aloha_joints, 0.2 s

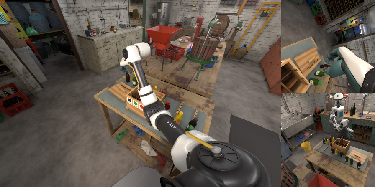R joints 52 18 89 24 -94 -40, 637 -339 299, 28 -29 -92, 81 58 7, 18, tips 15 30 124, 24 63 125, 6 63 125, -10 40 66, -21 40 59. Torso joints 355. Base. Head -35 40. Camera 78 -52 664, 60 -43 -67, -57 -82 2
[0.916, 0.306, 1.561, 0.425, -1.643, -0.690, 0.18, 0.015, 0.030, 0.124, 0.024, 0.063, 0.125, 0.006, 0.063, 0.125, -0.010, 0.040, 0.066, -0.021, 0.040, 0.059, 0.355, 0.000, 0.000, 0.000, -0.603, 0.706]

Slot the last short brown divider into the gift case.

[0.937, 0.419, 1.500, 0.618, -1.692, -0.571, 0.19, 0.015, 0.030, 0.124, 0.024, 0.063, 0.125, 0.006, 0.064, 0.125, -0.010, 0.040, 0.066, -0.021, 0.040, 0.059, 0.355, 0.000, 0.000, 0.000, -0.602, 0.706]
